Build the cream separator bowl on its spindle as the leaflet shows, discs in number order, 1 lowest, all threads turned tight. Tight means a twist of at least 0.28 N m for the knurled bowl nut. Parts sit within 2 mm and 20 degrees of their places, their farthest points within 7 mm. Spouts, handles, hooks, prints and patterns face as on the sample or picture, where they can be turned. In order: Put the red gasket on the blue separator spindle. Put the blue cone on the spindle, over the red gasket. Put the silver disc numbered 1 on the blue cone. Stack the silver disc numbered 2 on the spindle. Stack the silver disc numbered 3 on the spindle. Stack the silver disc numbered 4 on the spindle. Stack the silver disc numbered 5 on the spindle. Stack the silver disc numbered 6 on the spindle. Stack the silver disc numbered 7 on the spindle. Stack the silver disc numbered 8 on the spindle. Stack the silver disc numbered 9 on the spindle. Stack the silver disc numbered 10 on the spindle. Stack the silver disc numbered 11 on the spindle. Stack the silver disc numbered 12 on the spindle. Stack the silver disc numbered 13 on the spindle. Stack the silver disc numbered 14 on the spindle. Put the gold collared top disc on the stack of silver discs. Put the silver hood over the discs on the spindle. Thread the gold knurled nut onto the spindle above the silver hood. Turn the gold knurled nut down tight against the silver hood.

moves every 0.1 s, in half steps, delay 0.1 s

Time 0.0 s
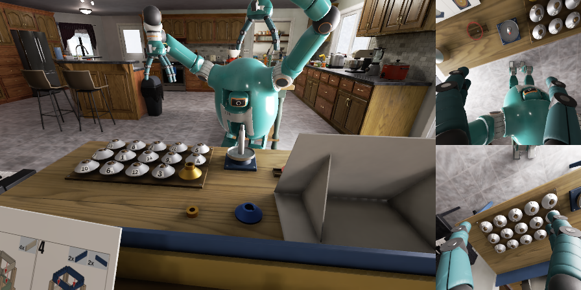C525 R437532490501600500589499454126t500425646i512574647m488574647e420488562 L537501463501600500411501546127t500575645i512426647m488426647e602478474

hold
B505500502
B516500509
B531500517
B544500523
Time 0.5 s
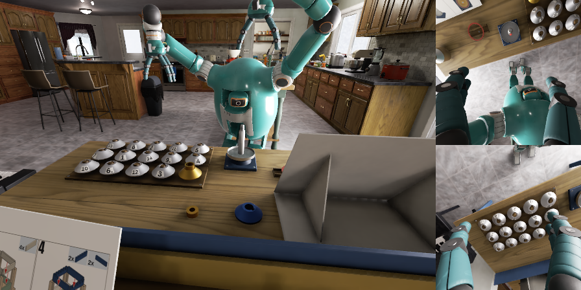C525 R436531482500600499590499457126t500425646i512574647m488574647e418488553 L537500459500600499410501543127t500575645i512426647m488426647e602478470

B553500527
B557500530
B555501530
B548501526
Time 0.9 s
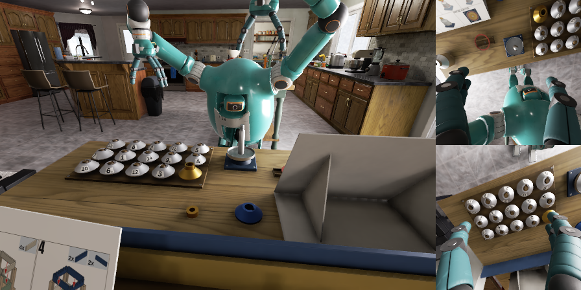C525 R433532450501600500594499465126t500425646i512574647m488574647e409488520 L536501435501600500406501535127t500575645i512426647m488426647e600478454

B537500519
B522500512
hold
hold
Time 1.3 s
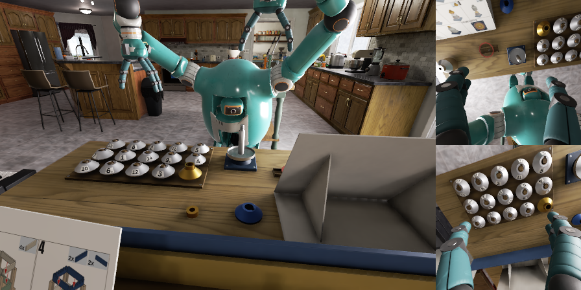C525 R434532435501600500595499469126t500425646i512574647m488574647e407488505 L537501424501600500405501531127t500575645i512426647m488426647e600478446

hold
hold
hold
hold
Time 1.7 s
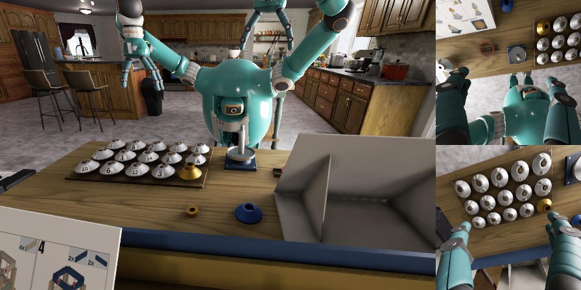C525 R434532437501600500595499469126t500425646i512574647m488574647e407488506 L537501426501600500405501532127t500575645i512426647m488426647e600478447

hold
hold
hold
hold
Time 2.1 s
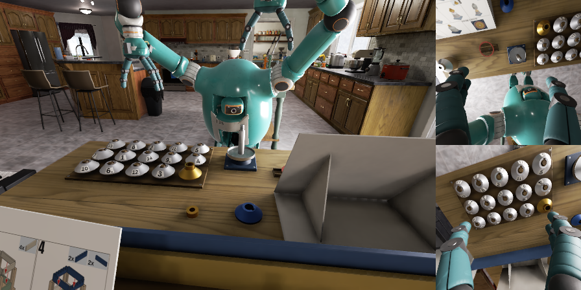C525 R434532437501600500595499469126t500425646i512574647m488574647e407488506 L537501426501600500405501532127t500575645i512426647m488426647e600478447

L507520498500492500500t500494500i500506500m500506500
L517540495500482500500t500492501i500504501m500504501
L527562491500474500500t500491503i500507502m500507502
L533576490500468500500t500499500i500502500m500502500
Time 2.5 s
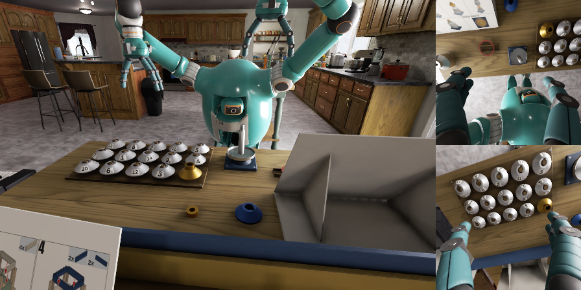C525 R434532437501600500595499469126t500425646i512574647m488574647e407488506 L541509425501600500402501520120t500568647i512431647m488431647e606481446

L534584489500464500500t500499499i500503499m500503499
L534584489500462500500e551530507
L536584490500462500500t500498499i500503499m500503499e548530510
L535584492500464500500t500497501i500503501m500503501e545534507
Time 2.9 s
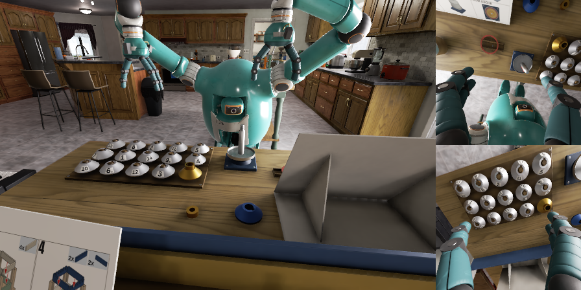C525 R434532437501600500595499469126t500425646i512574647m488574647e407488506 L548527423501600500400501492115t500566646i512435647m488435647e617489447

L534584489502464501500t500482503i500514503m500514503e542536505
L534584489500464500500t500497501i500503501m500503501e538532507
L534584489500464500500t500488501i500510501m500510501
L534584489500464500500t500504499i500497499m500497499
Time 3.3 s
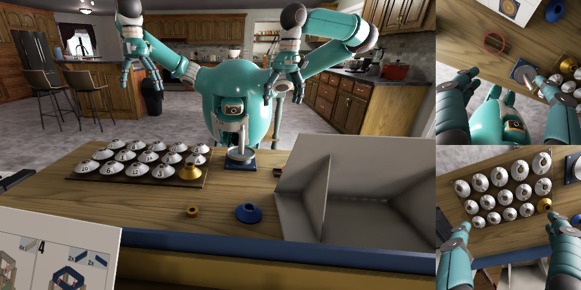C525 R434532437501600500595499469126t500425646i512574647m488574647e407488506 L556546420501600500406501465098t500557648i512443649m488443649e625496448

L534584489500464500500t500508498i500494498m500494498
L536584490500464500500
L536584490499464502500
L534584489500464500500t500502499
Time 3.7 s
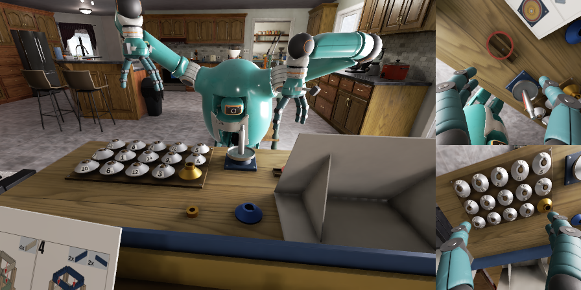C525 R434532437501600500595499469126t500425646i512574647m488574647e407488506 L564565418500600500419500441110t500564646i512438647m488438647e632504450

L534584489500464500500
L534586489500464500500e517520508
L533588490500464500500e513518505
L530586491500464500500e507516501
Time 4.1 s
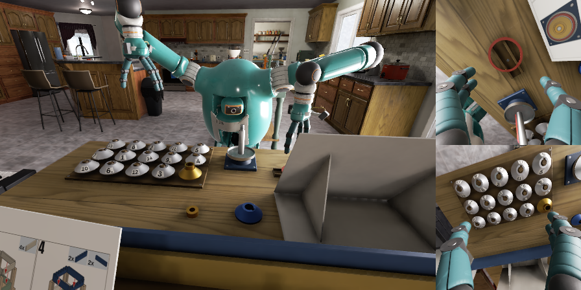C525 R434532437501600500595499469126t500425646i512574647m488574647e407488506 L571584416500600501438501421111t500564646i512437647m488437647e635509451

L522578494500466500500
L511562496498472499500
L504534498497484500500
hold
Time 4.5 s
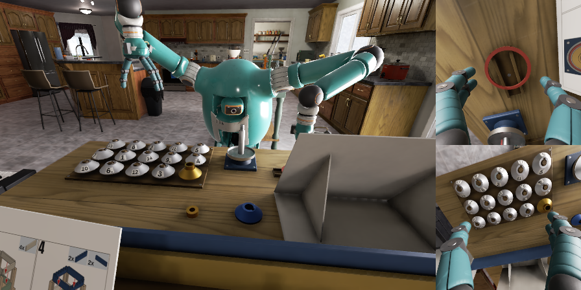C525 R434532437501600500595499469126t500425646i512574647m488574647e407488506 L575597415500600500456500410111t500564646i512437647m488437647e635511450

L502500501500500500500
L500500500
L500504500
L500518503503500500500
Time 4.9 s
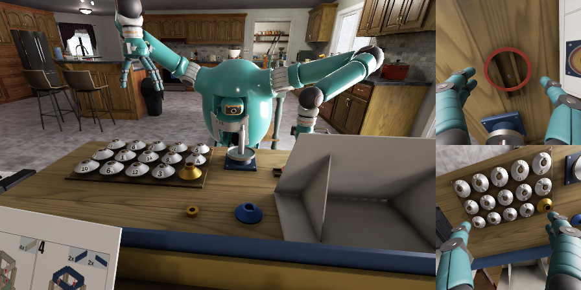C525 R434532437501600500595499469126t500425646i512574647m488574647e407488506 L575598415500600500456500410111t500564646i512437647m488437647e635512450

L501536506504500498500
L500540503
L500534500
L502520501
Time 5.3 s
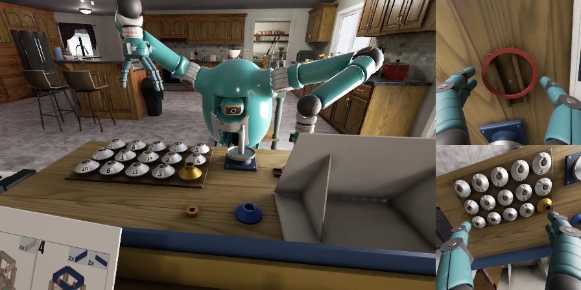C525 R434532437501600500595499469126t500425646i512574647m488574647e407488506 L575605416501600502456502410111t500565646i512437647m488437647e633513447

hold
hold
L500500500
Lt500495500i500504500m500504500
Lt500494500i500505500m500505500
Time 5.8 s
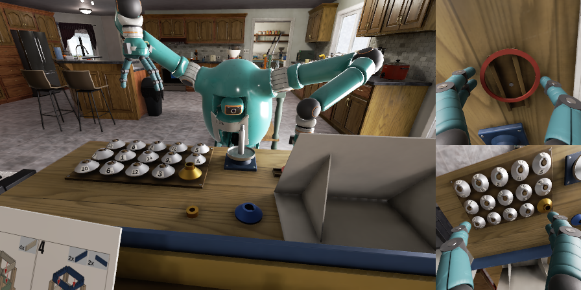C525 R434532437501600500595499469126t500425646i512574647m488574647e407488506 L575606416501600502456502410111t500564646i512437647m488437647e633513447

Li500505500m500505500
Li500505500m500505500
Li500505500m500505500
Lt500503500i500505500m500501500
